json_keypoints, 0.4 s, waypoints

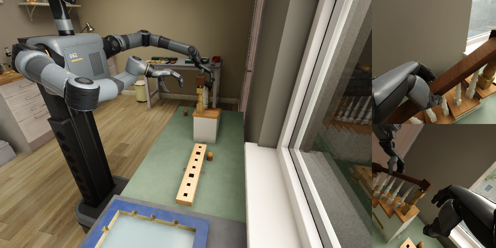R 484 177 381, 40 22 -89, 79 41 45, 61, tips 16 8 124, 27 85 125, 6 85 124, -16 85 121. L 576 497 308, 5 -43 -90, -100 -6 -3, 32, tips 17 -22 123, 26 -70 125, 6 -70 124, -15 -69 121. Base. Camera 872 -683 703, -30 81 -50, 94 34 -2
{"right": {"points": [436.2, 151.0, 487.8, 452.0, 160.5, 362.6, 515.8, 193.9, 399.1], "thumb": [16.5, 7.8, 123.7], "index": [27.0, 85.0, 124.8], "middle": [5.6, 85.0, 124.4], "ring": [-16.0, 85.5, 121.3]}, "left": {"points": [569.7, 547.9, 416.7, 550.0, 494.9, 307.8, 601.5, 498.3, 309.1], "thumb": [16.8, -22.0, 123.2], "index": [25.7, -70.3, 124.5], "middle": [5.6, -69.9, 124.3], "ring": [-14.6, -69.4, 120.7]}, "base": [0.0, 0.0, 0.000]}

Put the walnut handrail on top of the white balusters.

{"right": {"points": [435.9, 150.7, 488.0, 451.8, 160.3, 362.8, 515.4, 193.6, 399.3], "thumb": [16.9, 7.6, 123.6], "index": [26.7, 85.2, 124.8], "ring": [-16.0, 85.6, 121.3]}, "left": {"points": [568.8, 549.9, 413.1, 557.0, 495.9, 305.0, 593.6, 498.6, 305.9], "thumb": [21.6, -60.0, 108.2], "index": [23.6, -48.2, 117.3], "middle": [5.6, -58.9, 120.9], "ring": [-14.6, -63.9, 119.3]}, "base": [-0.1, 0.0, 0.000]}
